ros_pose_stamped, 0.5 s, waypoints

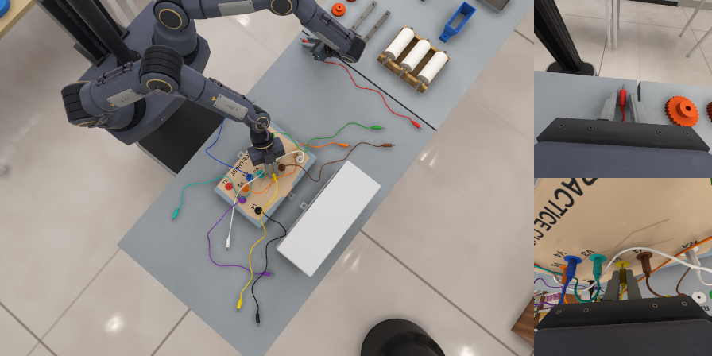R 601 9 931, 56 -33 -76, 51 86 0, 11. L 388 490 876, -76 1 -65, 1 100 1, 22. Base. Camera 717 -156 2131, -10 12 -99, 78 62 -1
right_pose: {position: {x: 0.6014, y: 0.0091, z: 0.9313}, orientation: {x: 0.245, y: 0.904, z: -0.094, w: 0.337}}
right_gripper: {position: 0.0109}
left_pose: {position: {x: 0.3883, y: 0.4904, z: 0.8759}, orientation: {x: -0.001, y: -0.907, z: -0.006, w: 0.421}}
left_gripper: {position: 0.0219}
base: {forward: 0.0000, left: 0.0000, turn_left: 0.000}

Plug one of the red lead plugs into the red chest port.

right_pose: {position: {x: 0.6014, y: 0.0091, z: 0.9113}, orientation: {x: 0.247, y: 0.906, z: -0.090, w: 0.333}}
right_gripper: {position: 0.0000}
left_pose: {position: {x: 0.3880, y: 0.4900, z: 0.8769}, orientation: {x: -0.002, y: -0.908, z: -0.004, w: 0.419}}
left_gripper: {position: 0.0000}
base: {forward: -0.0001, left: 0.0000, turn_left: 0.000}
